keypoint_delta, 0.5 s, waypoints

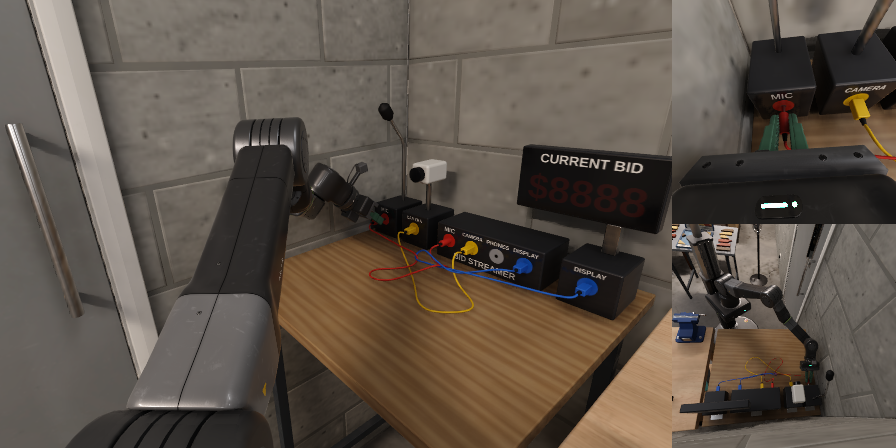R 95 362 1005, 61 64 47, 61 0 -80, 14. Base. Camera 420, -2 35 94, 100 5 0

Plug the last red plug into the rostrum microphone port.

R511500508503499496496499505 B500500500
